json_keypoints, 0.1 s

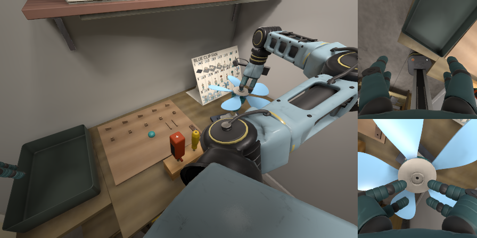R 75 -707 1038, -1 -1 -100, -7 -100 1, 33, tips 19 -25 109, 19 24 109, -19 24 109, -19 -24 109. L 510 46 1077, 0 0 -100, 0 -100 0, 112, tips 19 66 131, 19 -66 131, -19 -66 131, -19 66 131. Base. Head -62 45. Camera 90 -75 1404, 33 -62 -71, -88 -47 0
{"right": {"points": [76.7, -705.9, 1158.3, 77.4, -680.4, 1038.1, 73.5, -732.8, 1038.4], "thumb": [18.6, -24.6, 109.0], "index": [18.6, 24.3, 109.3], "middle": [-18.6, 24.1, 109.1], "ring": [-18.6, -23.8, 109.2]}, "left": {"points": [509.9, 45.3, 1196.8, 509.7, -20.3, 1076.6, 509.7, 111.4, 1076.9], "thumb": [18.6, 66.1, 131.0], "index": [18.6, -66.1, 131.0], "middle": [-18.6, -66.1, 131.0], "ring": [-18.6, 66.1, 131.0]}, "base": [0.0, 0.0, 0.000], "head": [-1.081, 0.784]}

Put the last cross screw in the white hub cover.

{"right": {"points": [76.9, -705.5, 1164.3, 77.7, -679.7, 1044.1, 73.7, -732.5, 1044.5], "thumb": [18.6, -24.9, 109.6], "index": [18.6, 24.9, 109.2], "middle": [-18.6, 24.3, 109.1], "ring": [-18.6, -23.7, 108.8]}, "left": {"points": [509.9, 45.5, 1196.7, 509.7, -20.1, 1076.6, 509.7, 111.6, 1076.9]}, "base": [0.0, 0.1, 0.000]}
